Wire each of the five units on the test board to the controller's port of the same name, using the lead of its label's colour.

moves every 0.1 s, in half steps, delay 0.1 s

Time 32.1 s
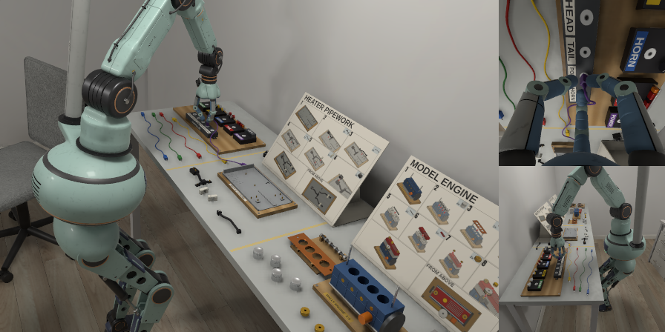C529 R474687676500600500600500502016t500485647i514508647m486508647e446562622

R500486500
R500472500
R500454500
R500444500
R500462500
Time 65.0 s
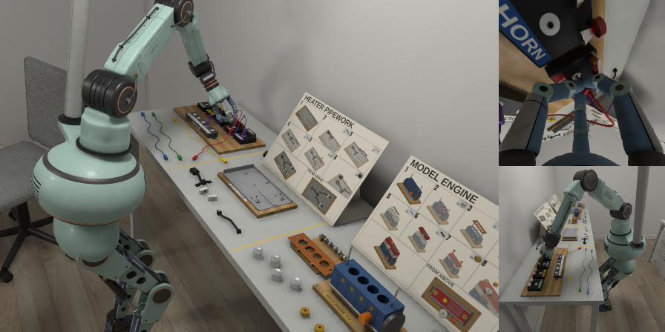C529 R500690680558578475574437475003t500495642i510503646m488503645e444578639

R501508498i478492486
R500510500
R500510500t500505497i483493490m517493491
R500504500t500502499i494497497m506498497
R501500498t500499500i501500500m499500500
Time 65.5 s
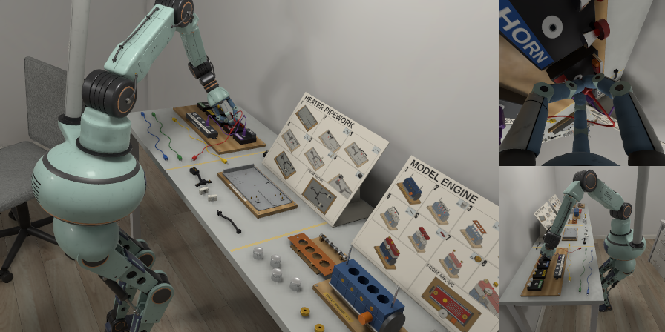C529 R499691680558578475573437475003t500495643i511503646m488504646e444578640

Rt500497500i502501500m498501500
Rt500495500i504502500m496502500
Rt500490502i505505500m496504500
Rt500490503i504505500m497504500
Rm500503501
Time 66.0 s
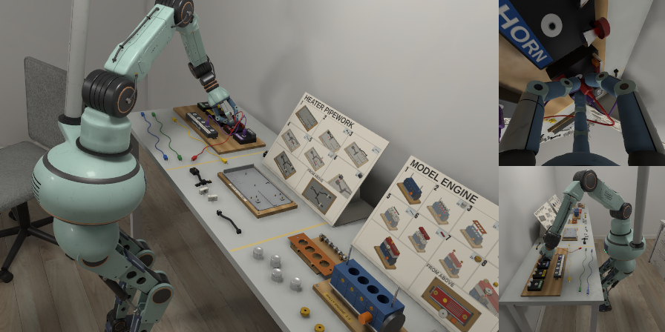C529 R500691680558578475574437475018t500485645i516508646m483508646e445578639

R500498500502500501500t500496502
R503490499503500506500
R504482498506500517500i500501501
R506476497513500530500
R507476495518500542500
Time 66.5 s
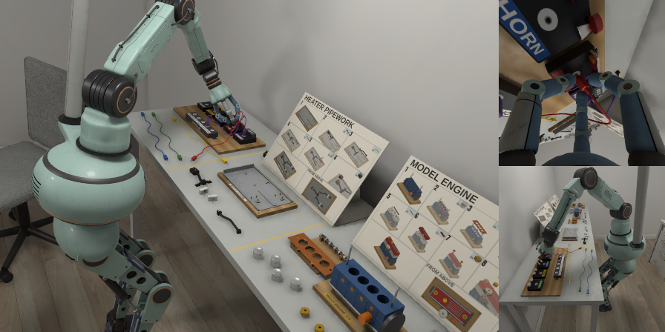C529 R500688679547586479581448472022t500482646i517510647m484509647e447574634

R509478496522500551500
R509482496523500552500t500505500i495497500m504497500
R509488496522500551500
R507496499520500546500t500505500i495497500m505497500
R504500500514500528500t500505500i495497500m505498500
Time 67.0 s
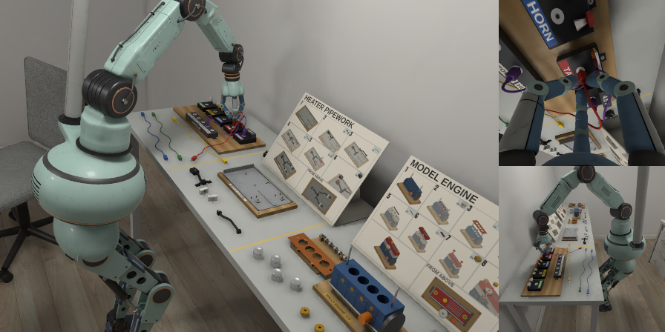C529 R501684679505600498594495466012t500486647i513507647m487507647e456570624

Rt500505500i495497500m505498500
Rt500505500i494497499m505497500
Rt500505500i494497499m505497499
Rt500505500i494497499m501499499
R500502500t500505500i498499499
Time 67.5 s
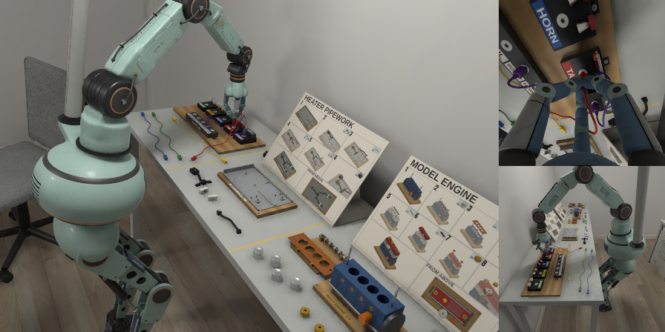C529 R501684679500600500594500466001t500493647i508504648m491504648e458570623

R500508500t500506499m501500499
R500512500t500504497i493496496m506497497
R500518500t500506496i489493494m510495495
R500520500i488493494m511494495
R500522500t500506497i488493494m512494494
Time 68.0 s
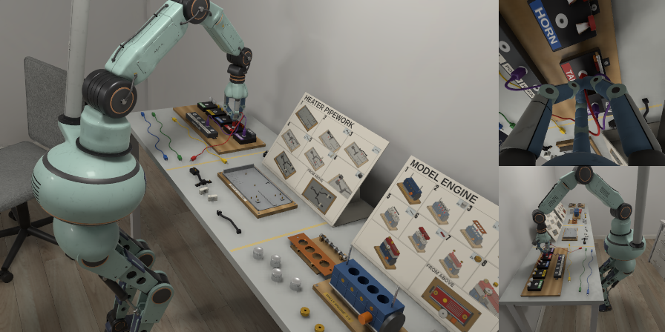C529 R501685679501600501594500466000t500497645i507503647m491504647e458571624

R498526499t500507497i487493493m513494493
R498528499t500508496i486493492m514493492
R501526498t500509495i485492491m515494492
Ri484492490m516493491
R501526498t500511494i483491490m517493491
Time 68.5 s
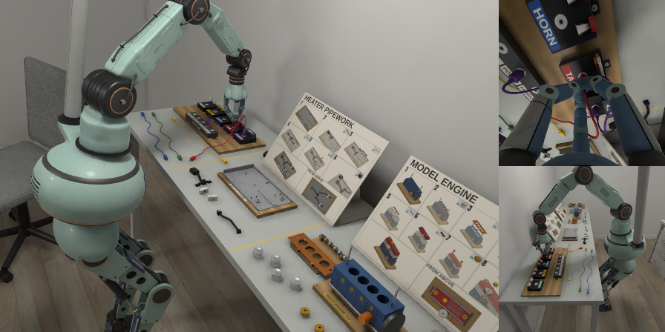C529 R501687679501600501594499466000t500496646i507503646m491501646e458572624

Rt500512493i482491489m518494490
Ri481491489
Rt500513492i480490487m519493488
Rt500514492i479489487m520493488
Rt500515491i478489486m521492487
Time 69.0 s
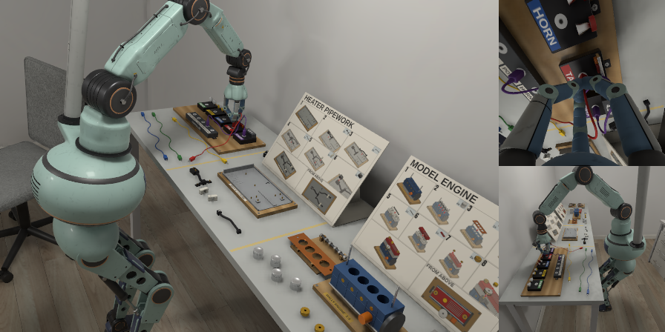C529 R501687679501600501594499466000t500496646i505502645m492497645e458572624

R499514497t500516490i479489486m521495487
R500504496i479488485m521492486
R500500496t500513492i482490488m517494489
Rt500502497i494496496m507500496
Rt500492500i505503500m497507501
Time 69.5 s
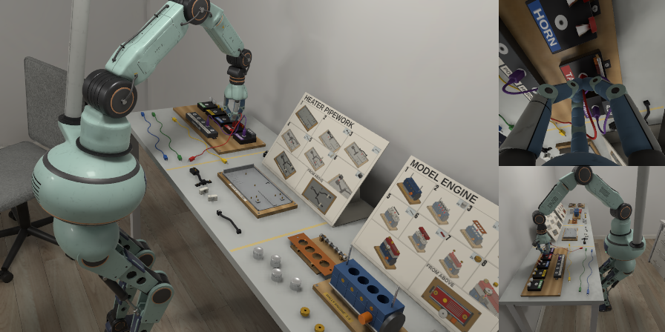C529 R501687679500600500594500466000t500494647i506503646m490497645e458572624

Rt500490500i508505500m495508501
Ri508506501
Ri507505501m498506501
Rt500499500i502501501
Rt500498500i502501500m499504500
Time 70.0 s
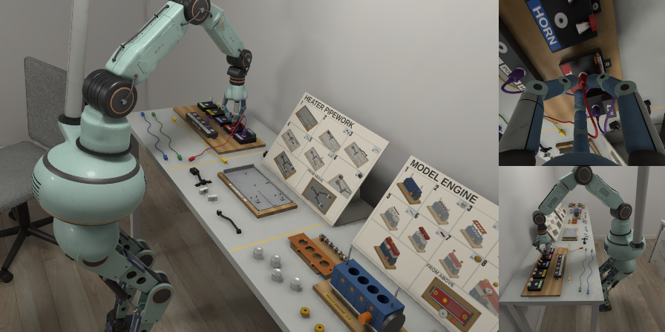C529 R501687679500600500594500466016t500484647i515509646m486506646e458572624

R500490500t500495500i504502500m496504500
R500476500t500495500m496503500
R500458500
R500444500
R500456500
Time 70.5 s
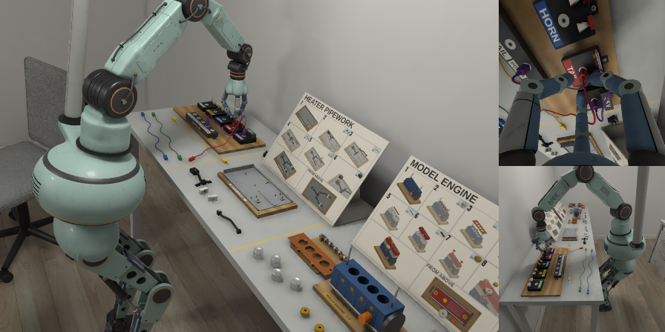C529 R501678679500600500594500466026t500479647i518511647m482510647e456568621

hold
R500498500
hold
hold
R495484488494496506500
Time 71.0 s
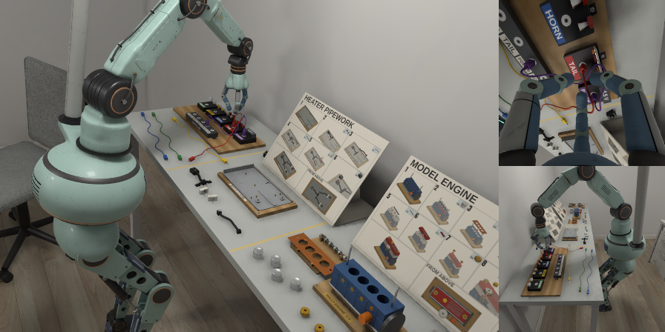C529 R501676679500600500594500466026t500479647i519511647m482510647e456567621

R490462469485488514500
R493462459478480522500
R500480459473476528500
R508494457470474533500
R515502453473472535500
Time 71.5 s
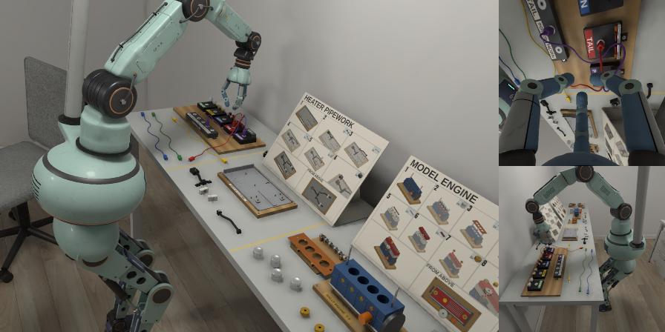C529 R500669668481596478597516483026t500479647i519511647m482510647e460572622

R516508452478470536500
R518512448479470537500
R515516444481468538500
R512518442486468538500
R497520441491468536500
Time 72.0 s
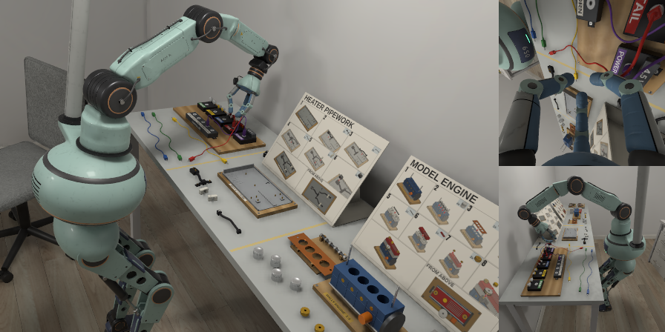C529 R503672652460579453588547506026t500479647i519511647m482510647e471588626

R478522437495466536500
R456522443501464535500
R435522456508464534500
R423520466516462529500
R418520470521462523500
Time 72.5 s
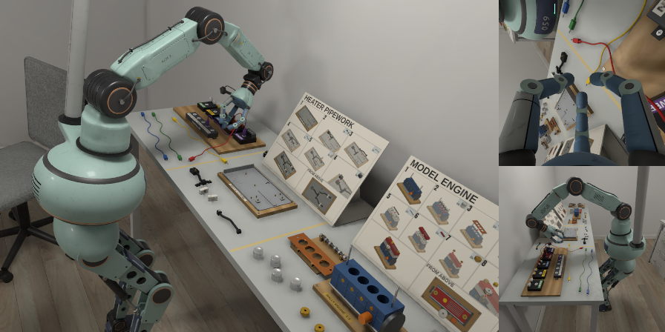C529 R490678638456568441561571535026t500479647i519511647m482510647e468583625

R422522467525462517500
R430524461531462511500
R445526455525472505500
R460528452513486501500
R478520467506496501500
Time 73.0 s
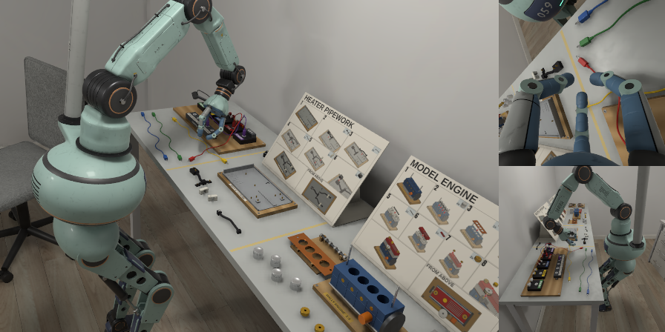C529 R473685627466576445541565565026t500479647i519511647m482510647e459569620

R492506486
hold
hold
R490522481
R480544461
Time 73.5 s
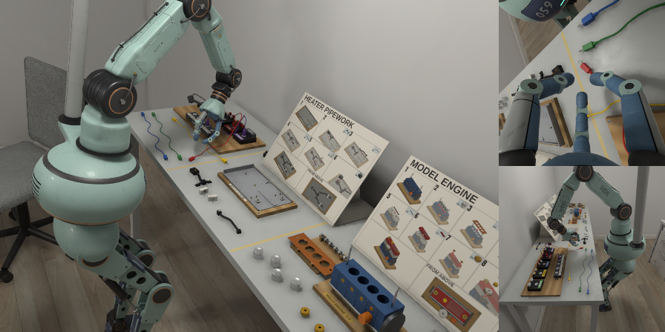C529 R471688623466577446540564565026t500479647i519511647m482510647e460569619

R479550460501500498500
R481546469
R488538481
R495528493500502500500t500505500i496498500m504498500
R499516497
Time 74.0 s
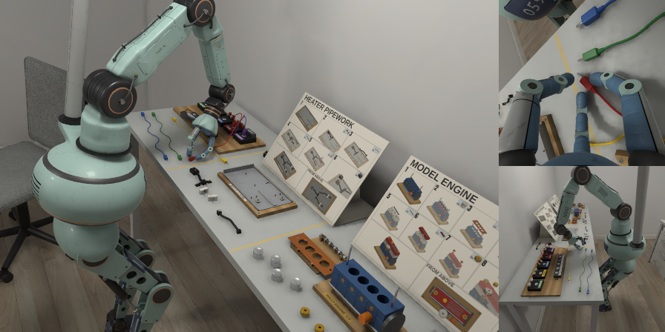C529 R467699616466577446541564565026t500479647i519511647m482510647e462572620

R501508498t500505500i496498500m504497500
R500504500t500505500i496498500m504498500
R500504500t500505500i496498500m504498500
Rt500505500i496499500m504498500
Rt500505500i500502500m500501500
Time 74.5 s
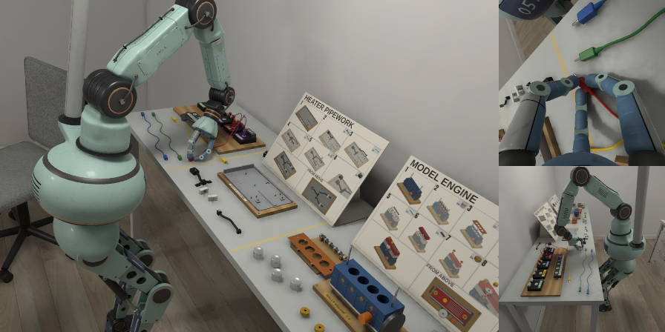C529 R467701616466577446541564565010t500489647i513505647m488505647e464574621

Rt500505500
Rt500502498i495499498m505499498
Rt500506496i488495495m512495495
Rt500504497i491496496m509496496
R500498500t500504498i491496496m509496496
R500490500t500505498i490497495m511496495
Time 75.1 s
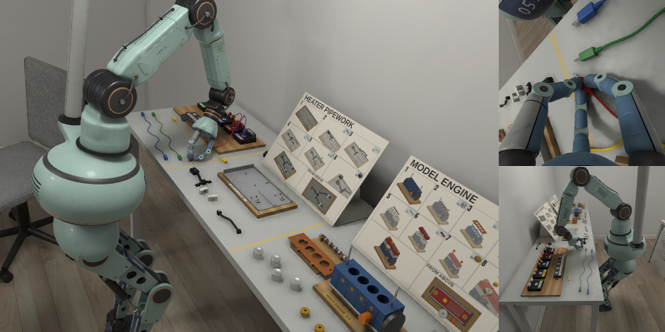C529 R467701616466577446541564565006t500492645i512505646m489504646e463574621

R500478500i488496494m512496494
R500464500t500505498i487496494m513496493
R500456500t500505497i486495493m514495492
R500470500t500506497i485495492m516494492
R500490500i484494491m517494491
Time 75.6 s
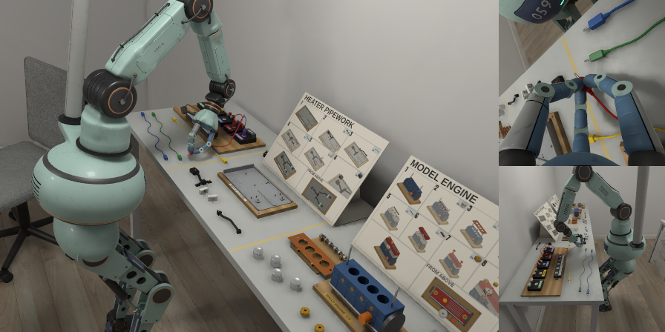C529 R467692616466577446541563565004t500494645i512505646m489504646e461569618

Rt500506496i482494490m518494490
R500500500t500507496i481493489m519493489
Ri480493489m520493488
Rt500507496i479493488m521492487
Rt500508496i478492487m522492486
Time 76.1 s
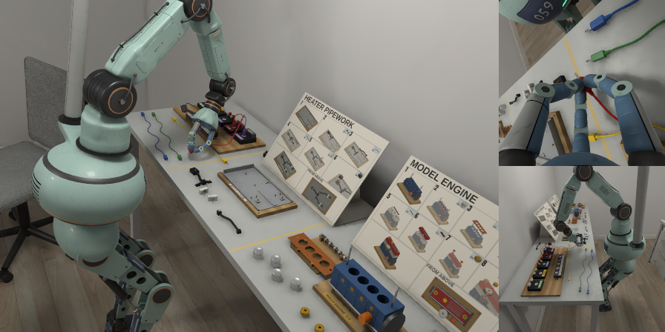C529 R467692616466577446541564565003t500495644i512504646m489504646e460568618

Rt500508495i478492486m523492485
R499494502498500499500
R499462511486504488500t500507496i477493486
R500428521475510475500m523493485
R499412530471514465500
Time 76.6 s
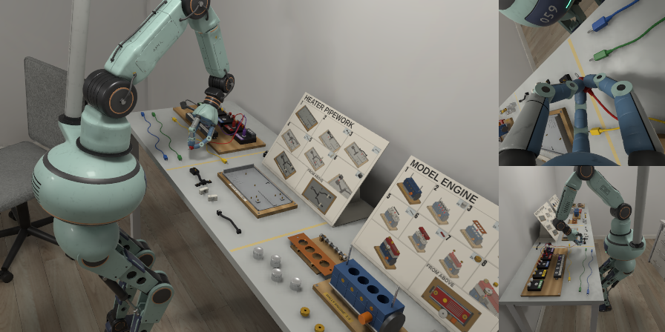C529 R467686618470575442547565560003t500496644i512504646m490504646e458566618

R499412534471518458500
R498420547474518453500
R500432562480518450500i477494486m523494485
R501448576490518448500t500506497
R499464587497516448500m523494486
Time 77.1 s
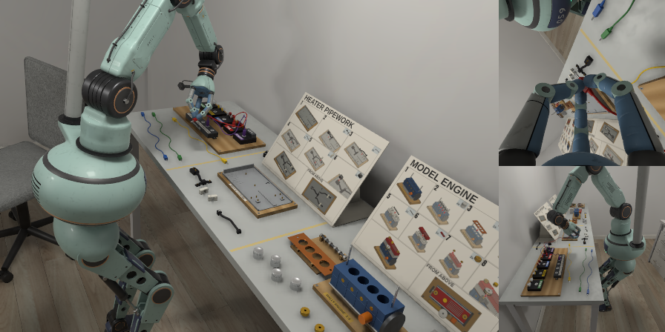C529 R467665630489570430580548536003t500496644i512505646m490504646e446559619

R498478589502516448500
R499490587508516449500t500505497
R498498584517514450500
R498502581521512450500m524494485
R498506577527512453500i476494486
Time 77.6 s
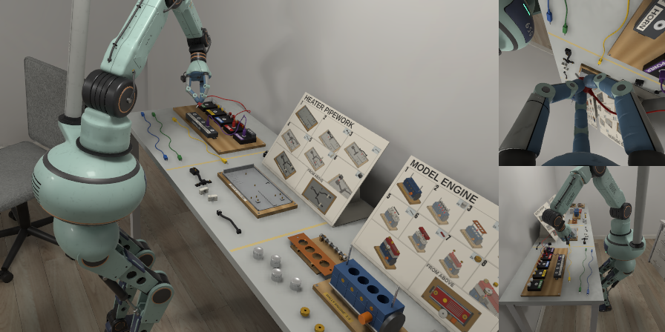C529 R467660655514575435597501523003t500496644i512505646m490504646e439562627

R498510572530512455500t500504498
R499516566534510457500
R500522562537510459500m524495485
R497532554541508461500
R498542545542508462500
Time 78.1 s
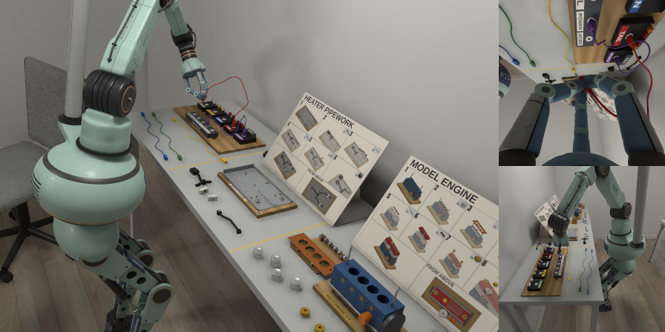C529 R468665674541580456590457506003t500496644i512505646m490504646e432563632

R499548534543506465500t500503498i476495485
R500552525543504469500
R499560522533502478500t500503499m525495485
R498562520521500487500
R499542513510500494500t500503499i475495485
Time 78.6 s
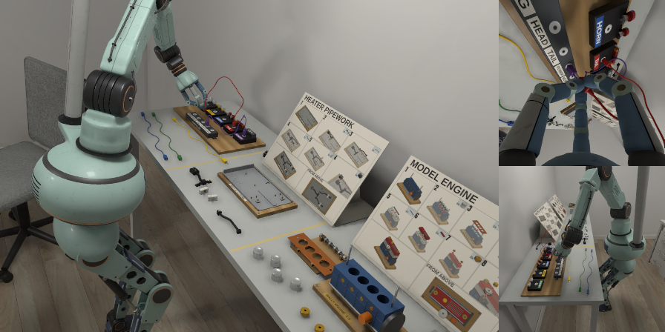C529 R468681684562577483574436481003t500495644i512505646m490504646e427568638

hold
Rm525495484
Rt500502499
hold
hold
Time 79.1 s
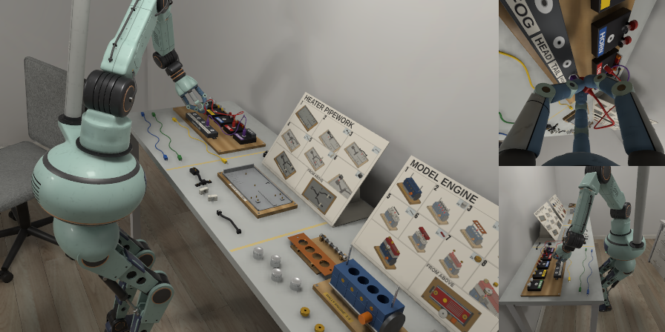C529 R468683685562576484574436480003t500495644i511505646m490504646e427569639

hold
hold
Rt500501500
R499506502498500499500
R494520506496500500500
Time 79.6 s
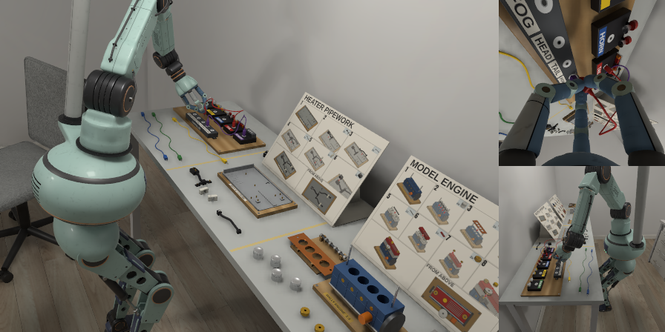C529 R468683685563576483574435481003t500495645i511505646m490504646e427569639

R493526508494500499500i474495484
R497520505
R500514500
R501510498
R500510500t500502499
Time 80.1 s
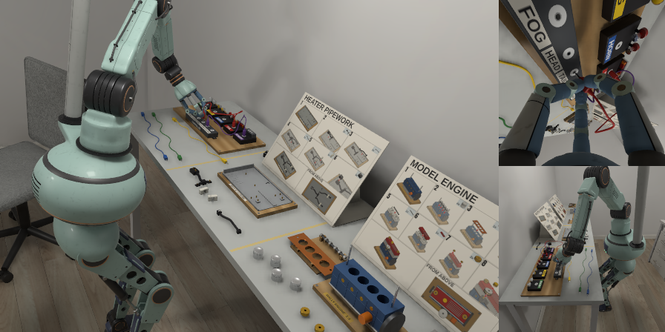C529 R467688686563575481573434483003t500495645i511505646m490504646e427574643

R500510500
R500508500m526495484
hold
hold
hold
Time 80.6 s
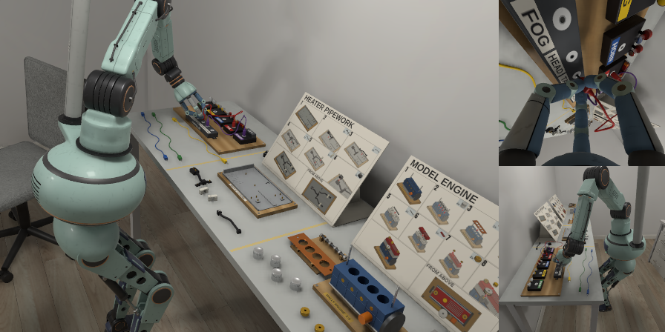C529 R467690686563575481573434482003t500496644i511505646m490505646e427574643

R500506500
R500508500i474494483m527494482
R502510501i473494483
R502510501i479495488m519492488
R502502501t500501500i492498497m508498497
R500498500t500499500i501500500m499501500
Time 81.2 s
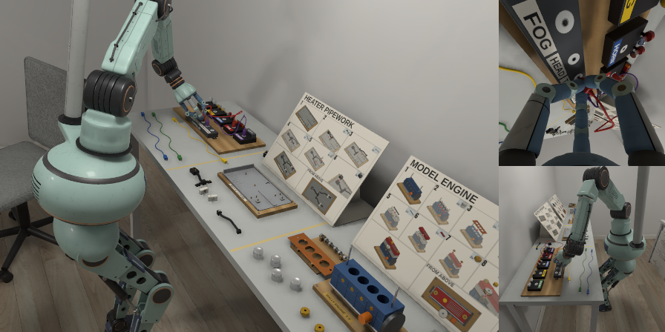C529 R467691686563575481573434483003t500496644i511506646m489505646e427575644

Rt500497500i503502500m498502500
Rt500493500i504503499m496503499
Rt500487502i506505500m495505500
Ri504503500
Ri501501501m498502501
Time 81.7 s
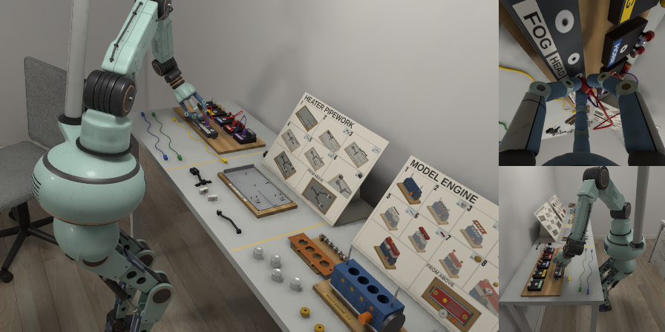C529 R467691686563575481573434483015t500488645i516509646m485508646e427575644

R502498501502500501500
R503490499503500506500m501499500
R504484498505500516500t500499501i499500500
R507480495508500534500i499500500
R510476494514502549500
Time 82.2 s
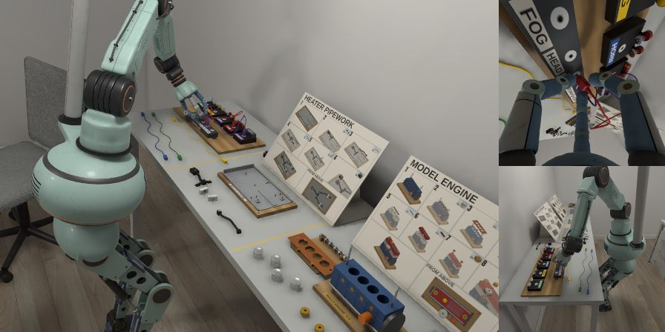C529 R467688686556581483579442481022t500481647i517510647m483509647e430569638

R509478496517502555500
R508482498518500558500t500506500i496497500m505498500
R510490499517500555500
R509496500515500550500t500506500i495497500m505497500
R504500500510500531500t500506500i495497500m505497500
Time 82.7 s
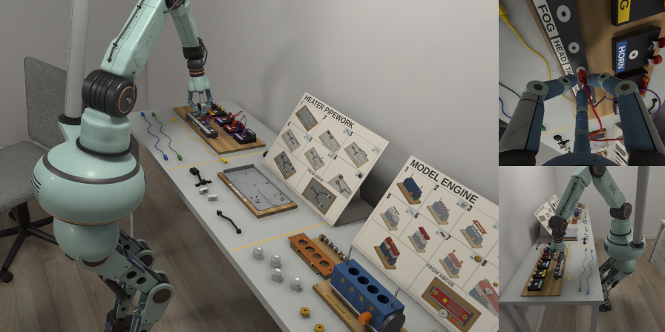C529 R469684685514599496596486475015t500485647i514508647m487508647e440563627

Rt500506500i495498500m505497500
Rt500506500i495497500m505497500
Rt500506500i495497500m505497500
R500506500t500506499i499499499m501499499
R500512500t500504498i497498498m503498498
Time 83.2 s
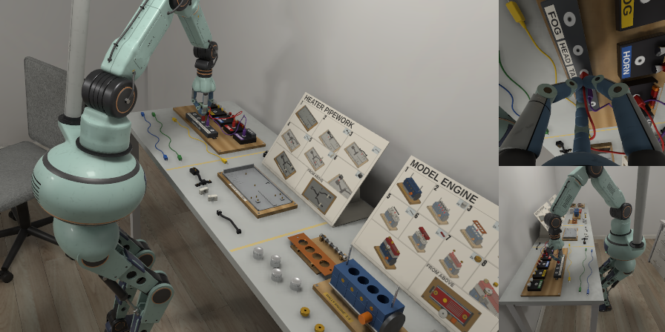C529 R469684685500600501597500475001t500494648i509504648m492504648e444563626

R500518500t500509495i488494493m512493493
R500520500t500513492i480489488m520489488
R498522499t500517489i475487483m524487483
R498524499
R500524500i477488484
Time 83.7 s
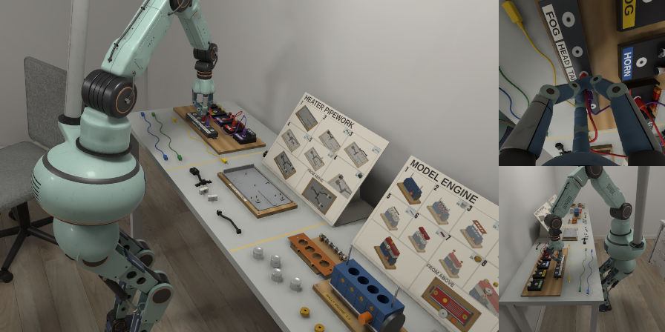C529 R469687685501600501597500475000t500498646i507502646m493502646e444564627

R501526498
hold
hold
R500514500
R500504500i477489485m524489485
R501502498t500511493i484493490m517493490
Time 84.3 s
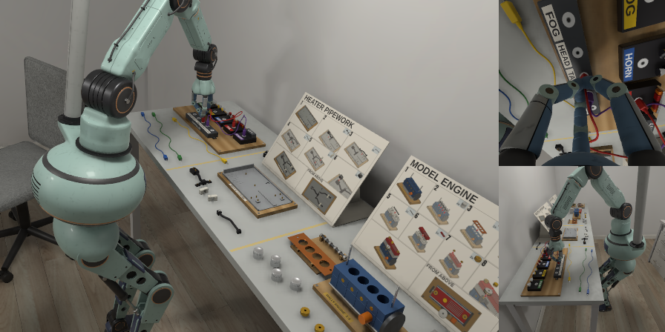C529 R469687685501600501597500475000t500496646i507502646m492502646e444564627

Rt500498498i496500496m505500496
Rt500490500i504505499m496505499
Rt500490501i505506500m495506500
Ri505506501
hold
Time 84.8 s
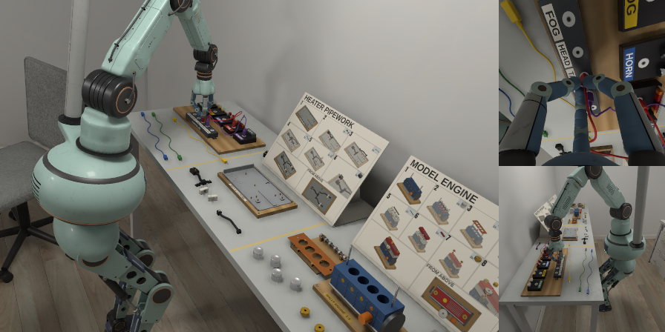C529 R469687685500600500597500475008t500488646i511506646m489505646e444564627

Ri501501501
R500498500t500494500i504502500m495503500
R500486500i504502500
R500472500
R500454500
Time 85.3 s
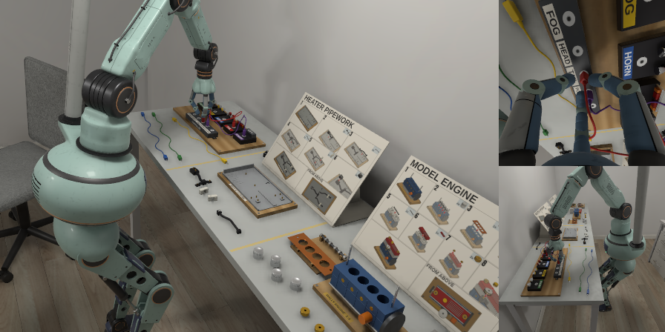C529 R469685685500600500597500475023t500480647i517510647m483510646e444564626

R500444500
R500462500
R500488500
hold
hold
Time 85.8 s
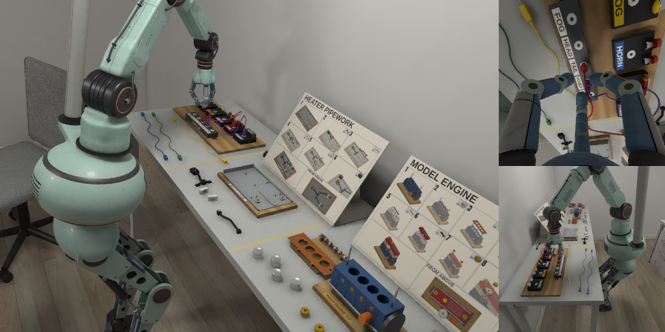C529 R469676685500600500597500475025t500479647i518511647m482510646e442559622

hold
R476476498507510504500
R451454493516522509500
R443460479523530513500
R444478468525536517500
R444490461526538519500
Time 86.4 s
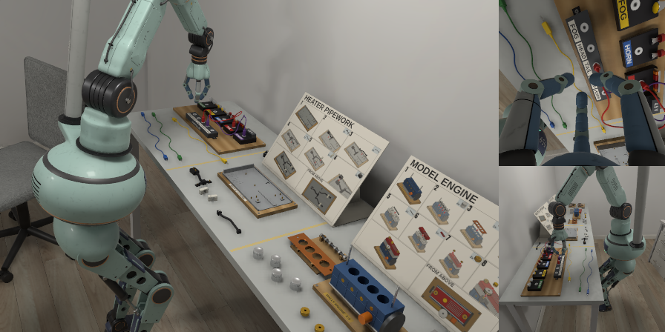C529 R459669683494599514591511459026t500479647i518511647m482510646e436550610

R442496456526538524500
R437498453526538526500
R430500461525536525500
R426502481522534526500
R422502504519530527500
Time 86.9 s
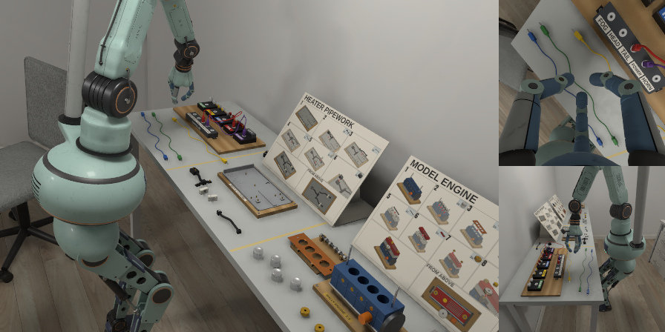C529 R443667673484591539569538438026t500479647i518511647m482510646e432543598

R425502531518528529500
R432502556516526528500
R435510571516522525500
R436522572513518521500
R442542562511514518500
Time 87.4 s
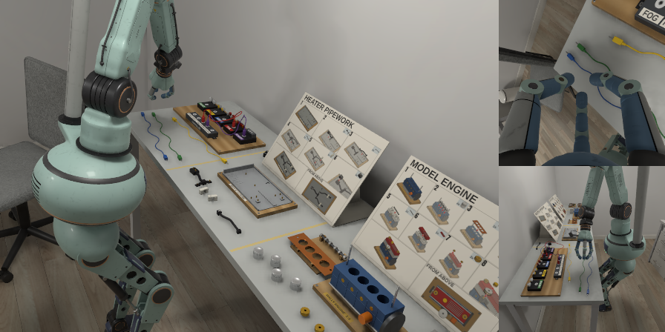C529 R421670684475577558538563432026t500479647i518511647m482510646e430546607

R447564548509510512500
R457570535508506507500
R466566524
R479544513
R493516505
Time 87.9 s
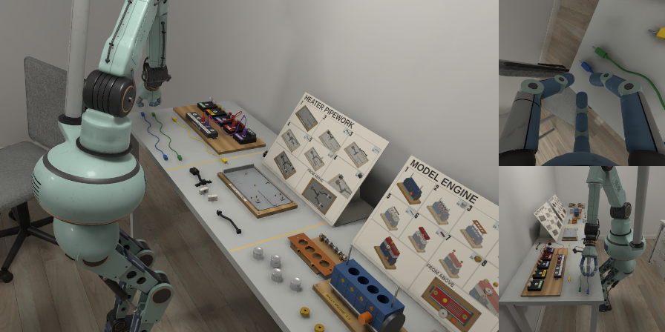C529 R409686695474572564528569433026t500479647i518511647m482510646e429558628

hold
hold
R490518526
R479536550499502502500
R479546550
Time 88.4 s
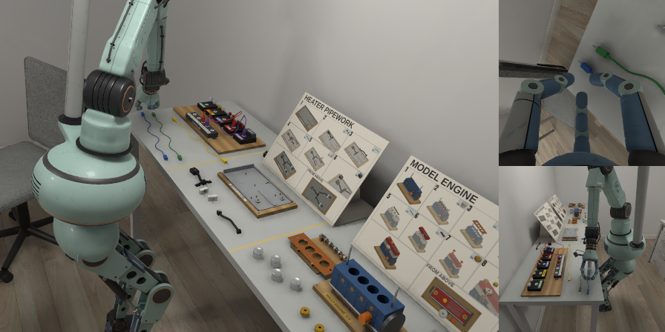C529 R407689699473572564528569434026t500479647i518511647m482510646e428563633

R483544539
R490536522
R498528508t500506500i496497500m504498500
R499518502
Rt500506500i495497500m504498500
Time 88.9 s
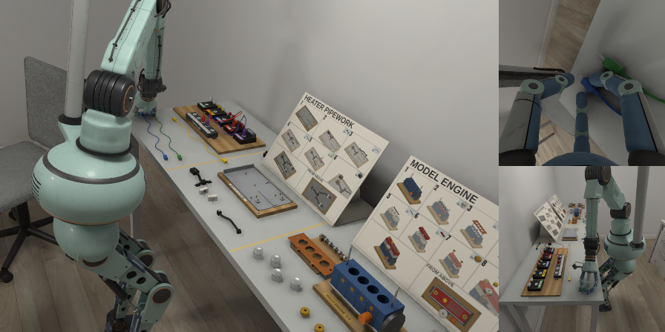C529 R404700706473572564527569433021t500482647i516509647m484509647e426571641

R500504500t500505500i495498500m504498500
Rt500506500i495498500m504498500
Rt500506500i499500500m500501500
R500502500t500506500m500501500
Rt500502499i497500499m502500499
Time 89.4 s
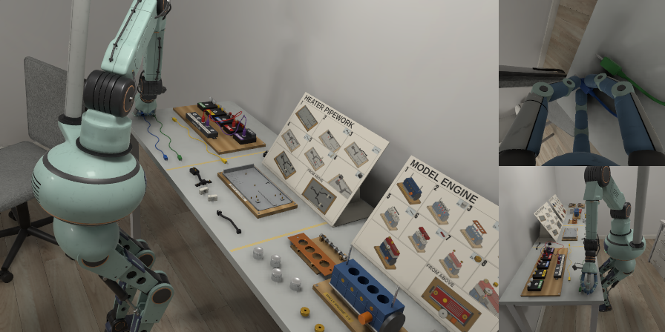C529 R404700706473572564527569433009t500491647i512506647m487507647e427572641

Rt500506496i490495495m510495496
Rt500511493i482491490m517491491
R500500500t500515491i478489486m521489487
R500490500t500513492
R500478500m521491487
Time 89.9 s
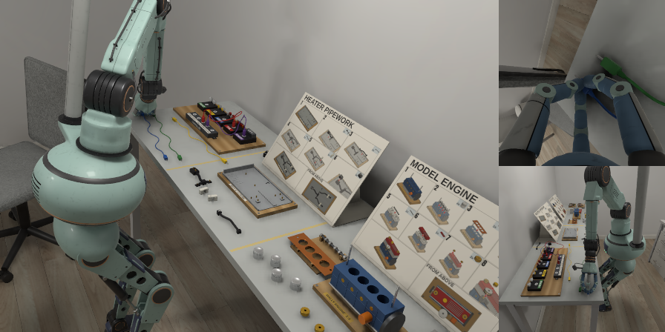C529 R404700706474572564527569433003t500496644i510504646m488504646e426571641

R500462500t500510494
R500454500
R500470500t500509495m522492487
R500490500
Ri478491486m522492486
